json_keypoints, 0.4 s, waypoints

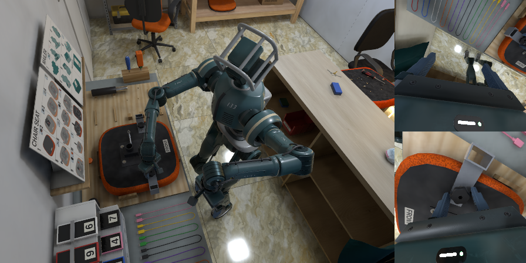R 527 13 114, 0 0 -100, 92 39 0, 50. L 449 366 385, 0 0 -100, 0 -100 0, 110. Base. Camera 732 640 1277, -37 -50 -78, -85 52 7
{"right": {"points": [526.9, 13.2, 234.2, 494.5, -0.8, 114.3, 559.3, 26.5, 114.2]}, "left": {"points": [448.8, 366.3, 505.3, 448.8, 301.4, 385.2, 448.9, 431.4, 385.3]}, "base": [0.0, 0.0, 0.000]}

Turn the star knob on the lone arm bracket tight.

{"right": {"points": [526.9, 12.8, 233.0, 522.2, -1.7, 113.0, 532.0, 27.0, 113.0]}, "left": {"points": [448.9, 366.3, 505.3, 448.9, 301.4, 385.2, 449.0, 431.4, 385.3]}, "base": [-0.1, 0.0, 0.000]}
